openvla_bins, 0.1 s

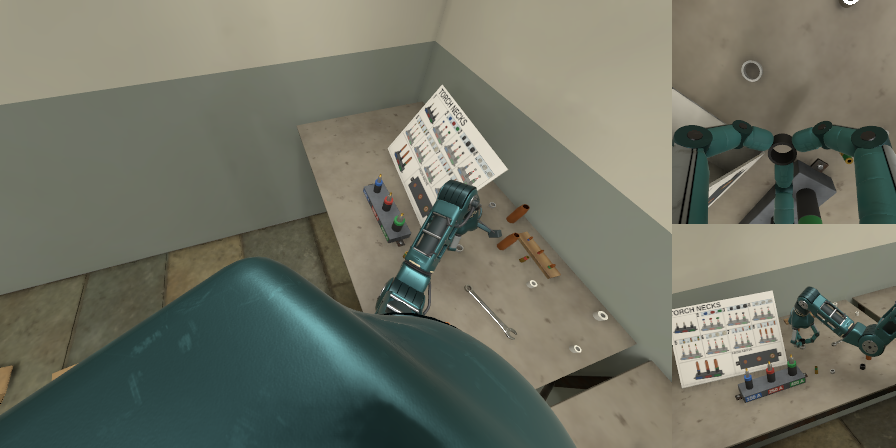R 334 39 725, 1 52 85, -93 31 -18, 21, tips 0 -20 136, 15 9 136, -17 10 136. Base. Camera 709, 0 -53 -85

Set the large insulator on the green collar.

114 119 124 130 123 121 11 128 128 128 128 128 128 128 128 128 128 128 128
